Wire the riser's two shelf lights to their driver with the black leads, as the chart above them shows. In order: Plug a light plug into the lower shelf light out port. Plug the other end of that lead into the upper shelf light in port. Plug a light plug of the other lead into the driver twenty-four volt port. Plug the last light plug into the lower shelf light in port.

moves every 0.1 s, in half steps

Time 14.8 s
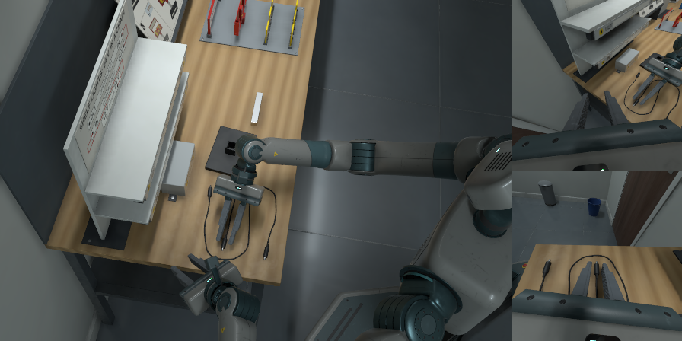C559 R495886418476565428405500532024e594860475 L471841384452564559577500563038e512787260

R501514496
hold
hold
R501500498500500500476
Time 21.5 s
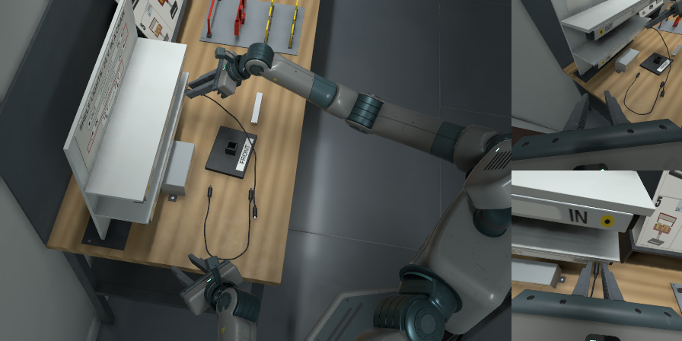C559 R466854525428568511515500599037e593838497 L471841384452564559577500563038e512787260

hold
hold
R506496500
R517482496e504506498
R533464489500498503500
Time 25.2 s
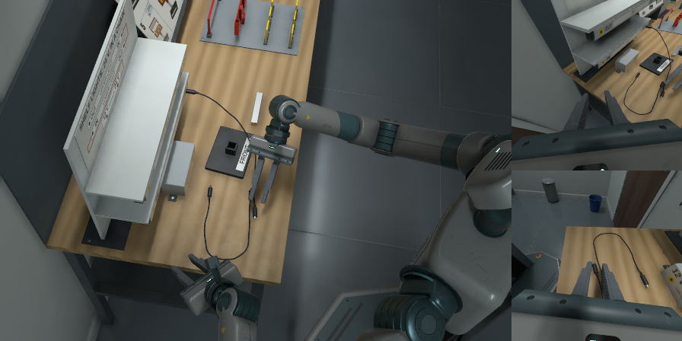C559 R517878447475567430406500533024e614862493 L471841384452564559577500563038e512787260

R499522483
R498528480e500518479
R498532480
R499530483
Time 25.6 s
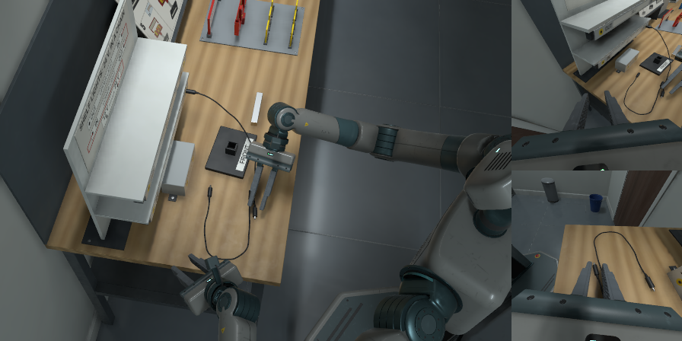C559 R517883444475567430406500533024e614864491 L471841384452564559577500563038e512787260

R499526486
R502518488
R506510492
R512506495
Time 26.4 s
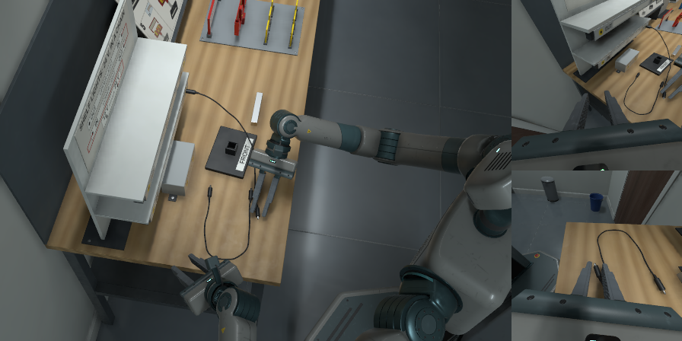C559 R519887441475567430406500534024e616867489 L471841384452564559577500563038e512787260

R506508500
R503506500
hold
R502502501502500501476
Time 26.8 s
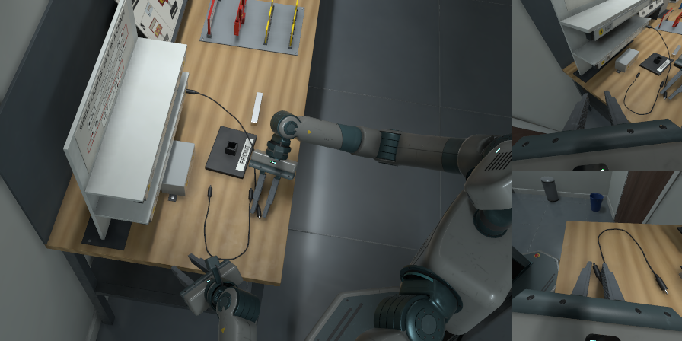C559 R519888441475567430406500533024e617868489 L471841384452564559577500563038e512787260

hold
R503502500500500500500
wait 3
R503498500
hold
hold
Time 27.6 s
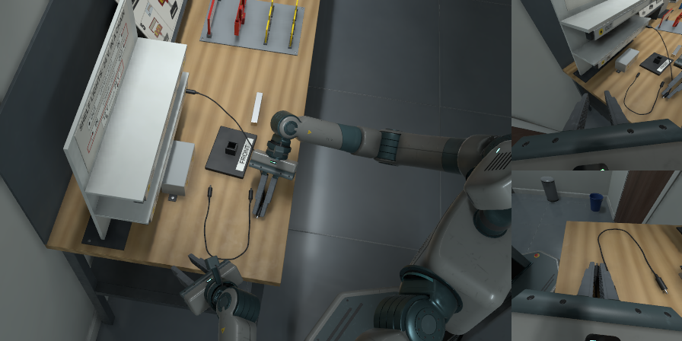C559 R519888441475567430406500534012e617868489 L471841384452564559577500563038e512787260

hold
R503498500500500500510
R502498501500500500508
hold
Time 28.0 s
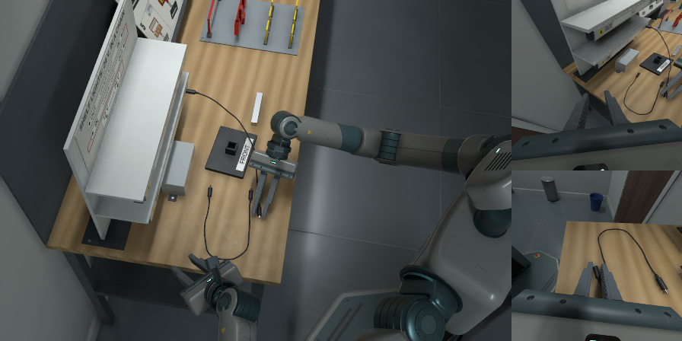C559 R519888441475567430406500534020e617868489 L471841384452564559577500563038e512787260

hold
R503498503
R505498507
R507498511
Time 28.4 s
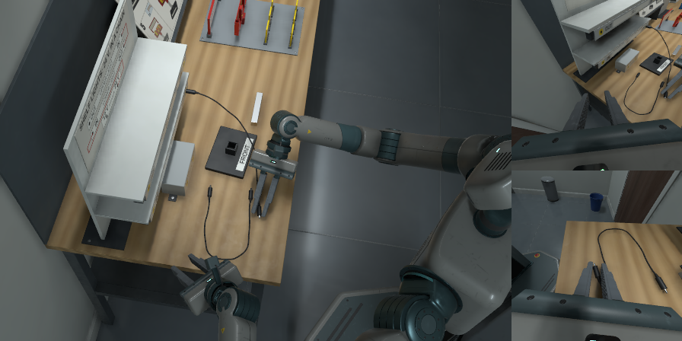C559 R519888442475567430406500534020e617868489 L471841384452564559577500563038e512787260

R507500511
R507500511
hold
hold
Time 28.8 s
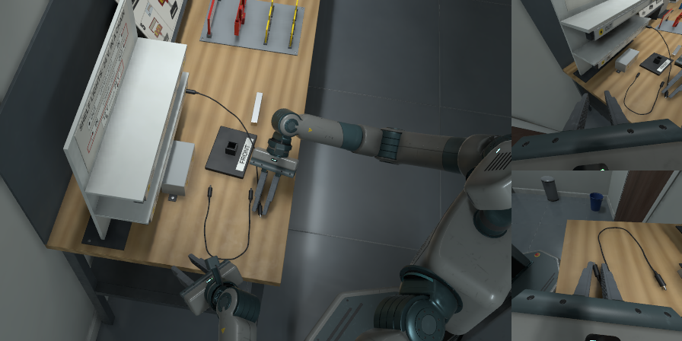C559 R520888443475567430406500534020e618867490 L471841384452564559577500563038e512787260

hold
R502500501500500500480
hold
hold
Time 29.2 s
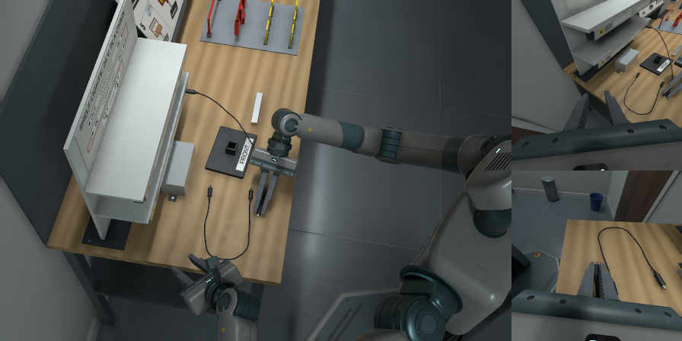C559 R519888444475567430406500533012e618867490 L471841384452564559577500563038e512787260

hold
hold
hold
R503500500500500500520
hold
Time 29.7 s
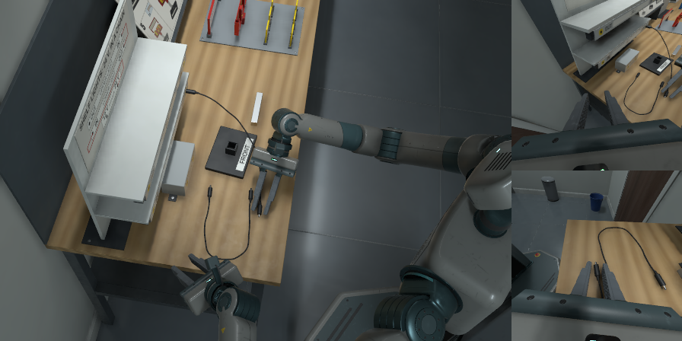C559 R520888444475567430406500533032e618867490 L471841384452564559577500563038e512787260

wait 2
R503500500
R505498504
R505498510
R507500514
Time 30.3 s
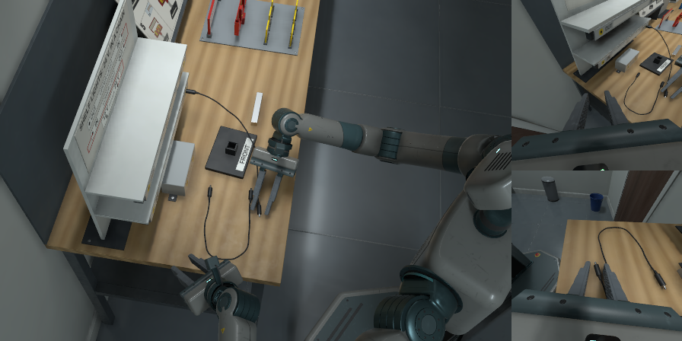C559 R520888444475567430406500533032e618867490 L471841384452564559577500563038e512787260

R507500514
hold
hold
R503500503502500501468
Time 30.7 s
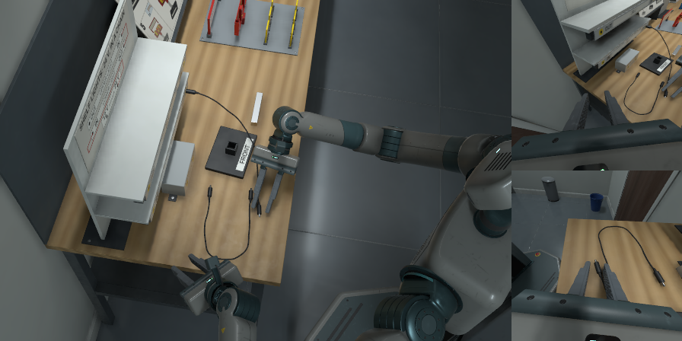C559 R520888445475566429406500533032e619867491 L471841384452564559577500563038e512787260

hold
hold
hold
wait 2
R504480511500506500500
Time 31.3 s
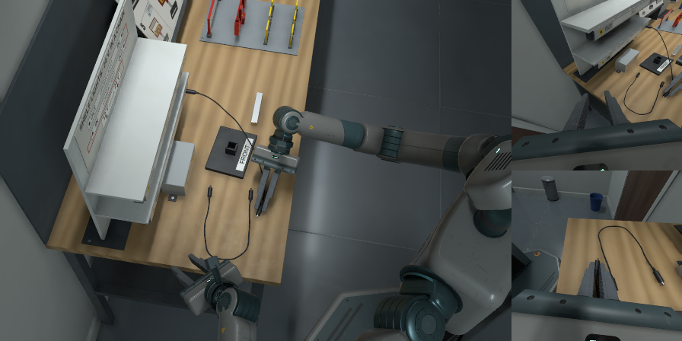C559 R520888446475566430406499533012e619867491 L471841384452564559577500563038e512787260

R503458524500512500500
R498430543500524500500
R492414559500534500500
R479408574499542502500e509480529
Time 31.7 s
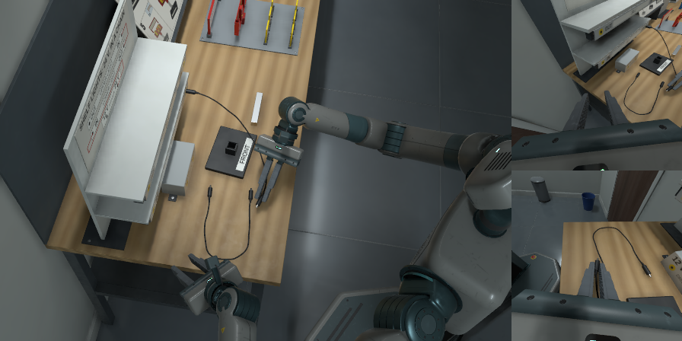C559 R520879451467567433410500544012e621865495 L471841384452564559577500563038e512787260

R468408586499546502500
R456412594499548502500
R451416597499550502500
R448420601499550502500
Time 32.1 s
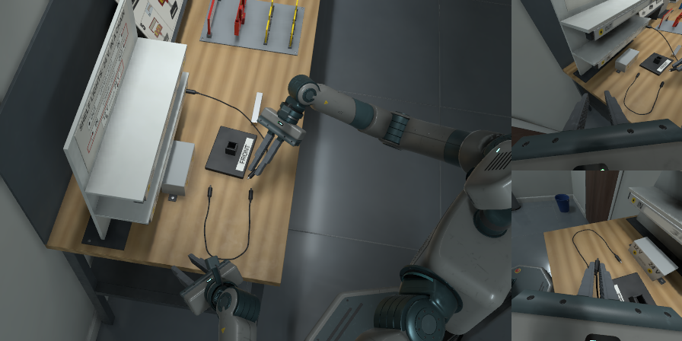C559 R514865466451566444425500566012e621861500 L471841384452564559577500563038e512787260

R447422602499550502500e479464522
R446422604500550500500e473462519
R446422604500550500500e470460517
R449422603502552501500e469458518
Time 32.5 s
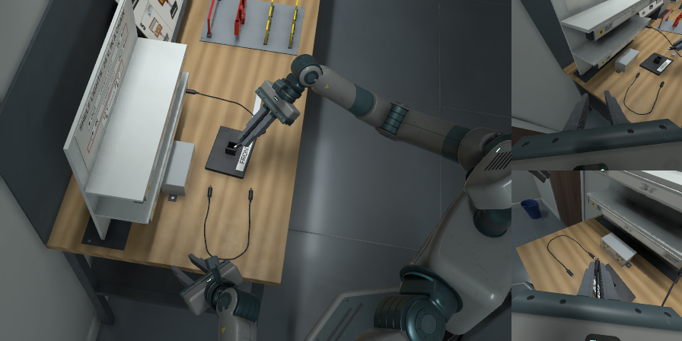C559 R505853483437566459446501584012e618854504 L471841384452564559577500563038e512787260

R450422605502552501500e467454517
R450422605500550503500e463452516
R450420605500550503500e458448512
R449422606500550503500
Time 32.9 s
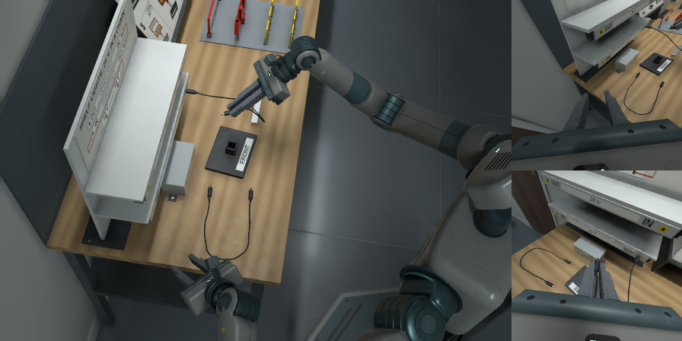C559 R496840500428566478471501596012e612847507 L471841384452564559577500563038e512787260

R449424603502550501500
R446432594502548501500
R444442581502542501500
R445456564502536501500
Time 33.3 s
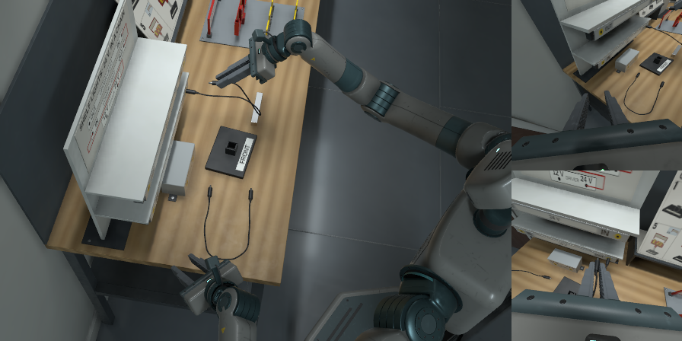C559 R487829516425566498498501600011e604837508 L471841384452564559577500563038e512787260

R448468548502530501500
R454480532502522501500
R461488522500516500500
R467492514500510500500
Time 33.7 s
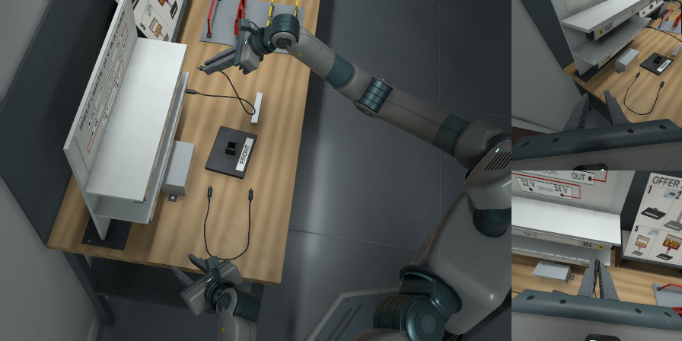C559 R479825523425566509512500599011e598830506 L471841384452564559577500563038e512787260

R475496508500506500500
R482496506502504501500e479492485
R487498502
hold
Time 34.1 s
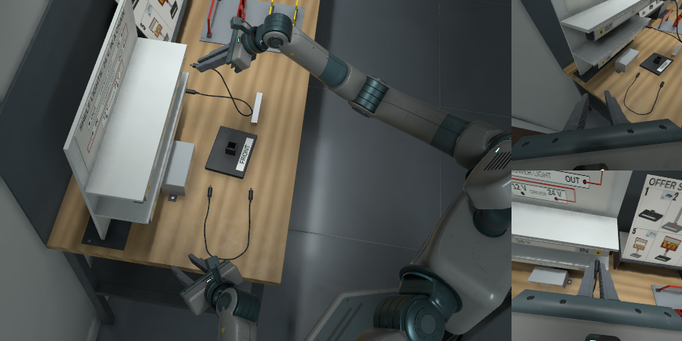C559 R474825524425566511515500599011e594828504 L471841384452564559577500563038e512787260

R499498502
hold
hold
R499496502
R493496502500500503500
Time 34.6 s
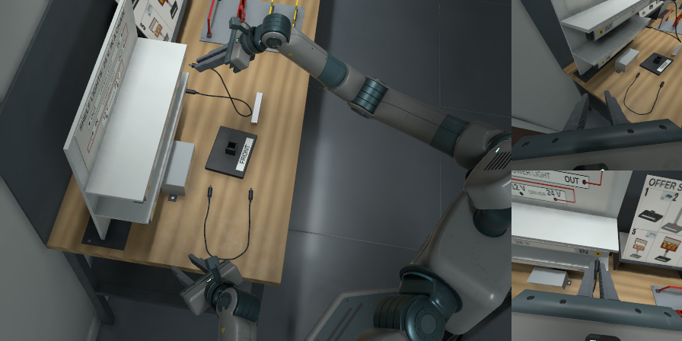C559 R474825524425565511515500599011e594828504 L471841384452564559577500563038e512787260

R487496502
R485496503
R485498503
R485496503
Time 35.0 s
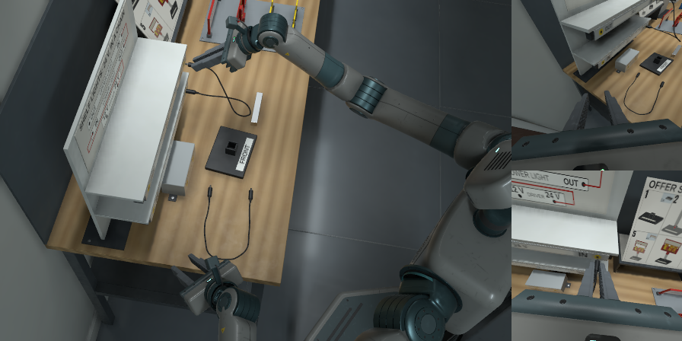C559 R471825524425565511515500599011e592827503 L471841384452564559577500563038e512787260

R485498503
R486496504
R483496504
R480496504
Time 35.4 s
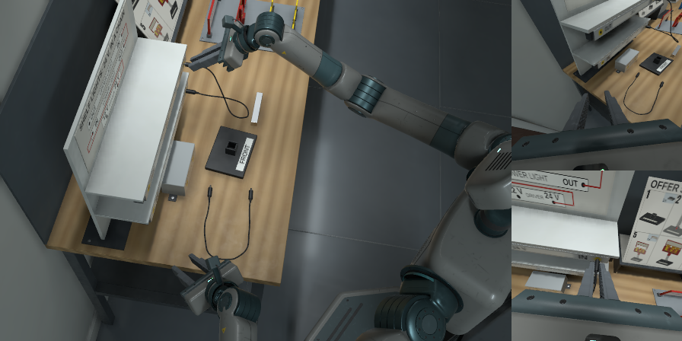C559 R469825525425566511515500599011e590825502 L472840384452564559577500563038e512787260

R480498504
R482498506
R492498503
R497498503502502504500
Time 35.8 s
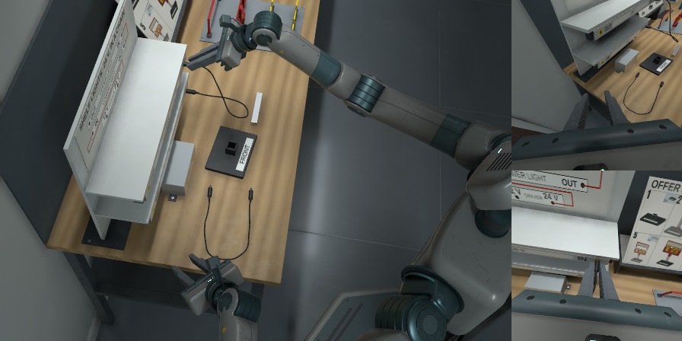C559 R468825525426566511515500599011e589823501 L472840384452564559577500563038e512787260

R502498501
R506498502
R506498500
hold
